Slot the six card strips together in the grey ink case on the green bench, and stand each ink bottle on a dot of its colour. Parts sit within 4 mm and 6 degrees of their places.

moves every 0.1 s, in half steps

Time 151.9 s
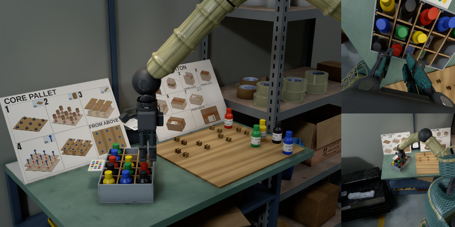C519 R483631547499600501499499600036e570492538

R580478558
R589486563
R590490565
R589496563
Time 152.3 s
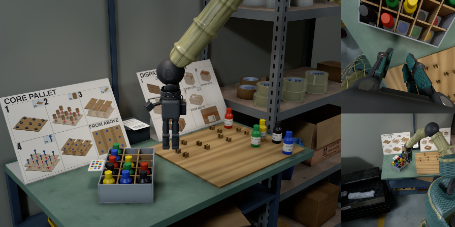C519 R501628561499600500499500600036e580481547

R589498563
R589498563
R589500563
R589500563
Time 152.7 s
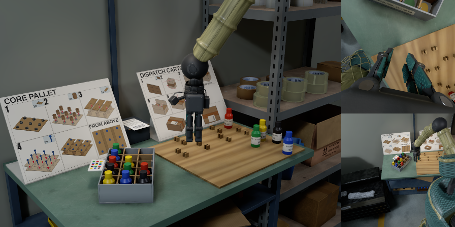C519 R521628574499600500499500600036e590474558

R589500563
R590498565
R590500565
R587500562
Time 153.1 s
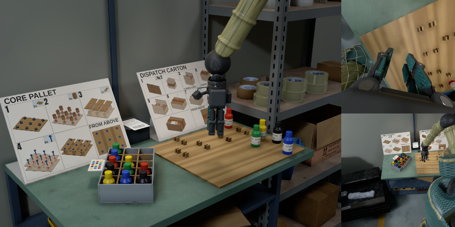C519 R540628588499600500499500600036e601469569

R587500562
R589498563
R590500565
R590500565
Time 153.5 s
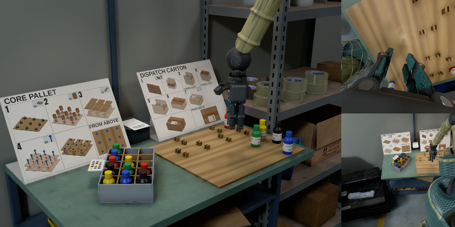C519 R560628602499600500498500600036e613466579

R590500562
R587500562
R587500562
R590500565
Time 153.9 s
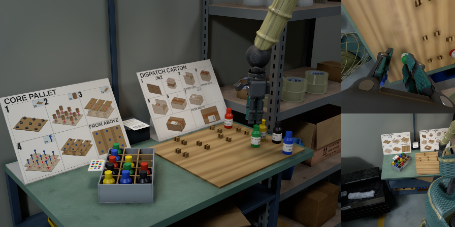C519 R579629616499600500498500600036e627464589

R590502565
R589504563
R584506559
R568508547
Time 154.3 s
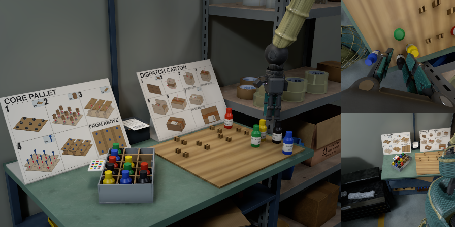C519 R599630629499600500498500600036e641464599

R546508532
R523506516
hold
hold
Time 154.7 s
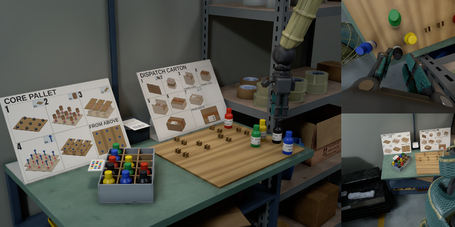C519 R605631634499600500498500600036e645465602

hold
R501518499
R501538499
R500546497
